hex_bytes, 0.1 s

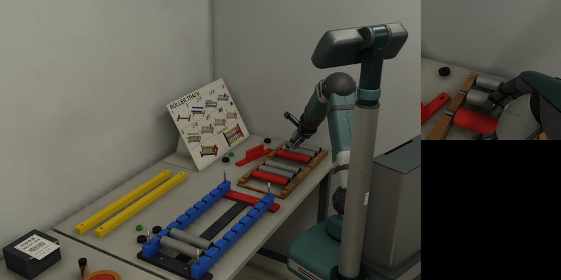R 311 881 1867, -50 83 23, 59 13 79, 40, tips 15 19 125, 24 75 126, 6 74 125. Base. Camera 955, -1 41 91, 100 2 0

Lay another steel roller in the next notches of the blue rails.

8049257E77D37B27CC93F800800800800800800800800800800800800
